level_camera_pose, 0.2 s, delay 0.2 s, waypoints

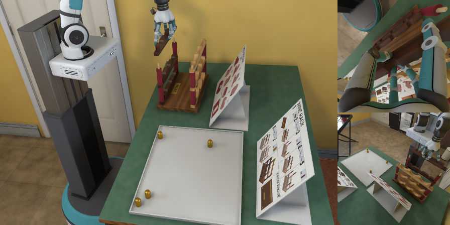R -59 696 1607, 4 100 -3, 96 -5 -28, 19, tips 0 -20 146, 92 -30 144, 9 13 145, -9 13 145, -89 -29 145. Base. Camera 1043, -4 60 80, 100 7 0
R485674652504600497596495472019t500500500i500500500m500500500r500500500l500500500 B500500500

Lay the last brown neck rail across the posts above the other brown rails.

R485683654504600498596495473018t500535473i501500499m503473486r497473486l499500500 B500501500
